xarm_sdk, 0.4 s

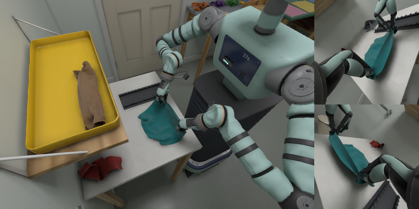R 374 -82 86, -7 12 -99, 90 44 0, 0, tips 13 32 105, 21 40 105, 3 42 105. L 358 90 88, -6 -13 -99, -90 44 0, 0, tips 13 -33 106, 14 -45 106, 4 -41 104. Base. Camera 613 335 709, -26 -53 -80, -91 41 3
right.set_servo_cartesian([373.5, -82.2, 86.2, -179.8, -8.1, 116.3])
right.set_gripper_position(0)
right.move_thumb(12.5, 32.4, 104.8)
right.move_index(21.1, 40.2, 104.9)
right.move_middle(3.2, 42.1, 105.0)
left.set_servo_cartesian([358.2, 90.1, 87.8, 179.9, -8.1, -116.0])
left.set_gripper_position(0)
left.move_thumb(13.3, -33.2, 105.5)
left.move_index(14.2, -44.9, 105.9)
left.move_middle(3.8, -40.9, 104.1)
base.move(0.0, 0.0, 0.0)

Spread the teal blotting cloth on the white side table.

right.set_servo_cartesian([388.4, -83.4, 131.0, -179.8, -8.1, 118.6])
right.move_thumb(14.5, 50.2, 97.8)
right.move_index(16.1, 29.9, 100.8)
right.move_middle(4.0, 37.5, 102.2)
left.set_servo_cartesian([380.0, 91.2, 131.7, 179.8, -8.2, -118.8])
left.move_thumb(14.2, -52.8, 97.6)
left.move_index(16.3, -30.9, 101.0)
left.move_middle(4.0, -37.3, 102.5)
